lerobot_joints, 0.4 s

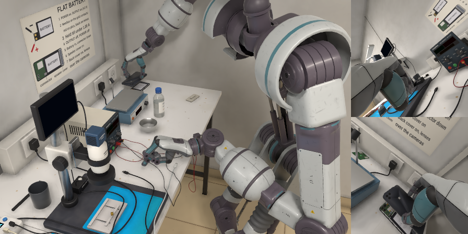R joints 62 113 -97 99 59 -2 49, 301 -840 87, 2 1 -100, 89 -45 2, 59, tips 21 19 153, 30 99 155, 6 97 155. L joints 9 21 -63 126 -76 -64 68, 414 -81 87, 75 -1 -67, -66 10 -74, 0, tips 30 -54 100, 26 -60 154, 8 -55 93. Torso joints 515. Base. Camera 598 837 872, -26 -81 -53, -95 30 0
{"right_j1.pos": 61.9, "right_j2.pos": 113.1, "right_j3.pos": -97.1, "right_j4.pos": 98.6, "right_j5.pos": 59.4, "right_j6.pos": -1.5, "right_j7.pos": 49.5, "right_grip.pos": 49, "right_thumb_x.pos": 21.3, "right_thumb_y.pos": 18.7, "right_thumb_z.pos": 153.5, "right_index_x.pos": 29.5, "right_index_y.pos": 98.9, "right_index_z.pos": 154.7, "right_middle_x.pos": 5.7, "right_middle_y.pos": 96.5, "right_middle_z.pos": 154.9, "left_j1.pos": 9.4, "left_j2.pos": 20.9, "left_j3.pos": -63.5, "left_j4.pos": 126.3, "left_j5.pos": -76.0, "left_j6.pos": -64.1, "left_j7.pos": 68.1, "left_grip.pos": 0, "left_thumb_x.pos": 29.8, "left_thumb_y.pos": -54.4, "left_thumb_z.pos": 100.0, "left_index_x.pos": 26.1, "left_index_y.pos": -60.0, "left_index_z.pos": 153.8, "left_middle_x.pos": 8.2, "left_middle_y.pos": -54.5, "left_middle_z.pos": 92.8, "t1.pos": 515.2, "forward.pos": 0.0, "left.pos": 0.0, "turn_left.pos": 0.0}

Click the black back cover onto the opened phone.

{"right_j1.pos": 70.0, "right_j2.pos": 111.3, "right_j3.pos": -104.7, "right_j4.pos": 95.9, "right_j5.pos": 56.8, "right_j6.pos": -1.7, "right_j7.pos": 49.3, "right_grip.pos": 37, "right_thumb_x.pos": 21.5, "right_thumb_y.pos": 25.0, "right_thumb_z.pos": 153.1, "right_index_x.pos": 29.5, "right_index_y.pos": 97.3, "right_index_z.pos": 154.6, "right_middle_x.pos": 5.9, "right_middle_y.pos": 91.9, "right_middle_z.pos": 153.9, "left_j1.pos": 9.4, "left_j2.pos": 20.9, "left_j3.pos": -63.5, "left_j4.pos": 126.3, "left_j5.pos": -76.2, "left_j6.pos": -64.2, "left_j7.pos": 68.2, "left_grip.pos": 0, "left_thumb_x.pos": 30.0, "left_thumb_y.pos": -55.5, "left_thumb_z.pos": 100.5, "left_index_x.pos": 26.2, "left_index_y.pos": -58.7, "left_index_z.pos": 153.7, "left_middle_x.pos": 8.2, "left_middle_y.pos": -54.5, "left_middle_z.pos": 92.7, "t1.pos": 515.3, "forward.pos": -0.1, "left.pos": -0.1, "turn_left.pos": 0.0}
